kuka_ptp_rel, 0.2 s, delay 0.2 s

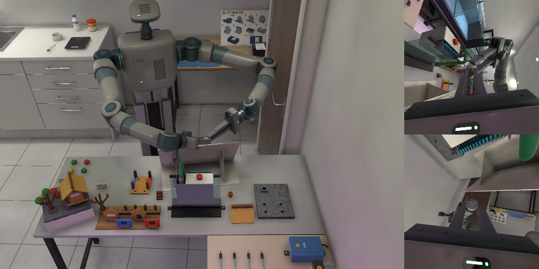R joints 82 3 -74 44 132 -85 -95, 668 152 375, -44 74 -50, -78 -60 -20, 33. L joints 72 63 -82 103 -29 31 14, 650 182 373, 33 -91 -25, 9 -24 97, 13. Torso joints 810. Base. Camera 1949 -186 1491, -75 19 -63, 26 96 -2

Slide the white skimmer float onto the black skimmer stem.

R: PTP_REL {A1 -0.05, A2 -0.01, A3 0.02, A4 -0.02, A5 -0.04, A6 0.01, A7 -0.02}
R: GRIP(0.0)
L: PTP_REL {A1 0.68, A2 -0.02, A3 -0.51, A4 0.01, A5 -0.51, A6 0.24, A7 0.68}
L: GRIP(25.5)
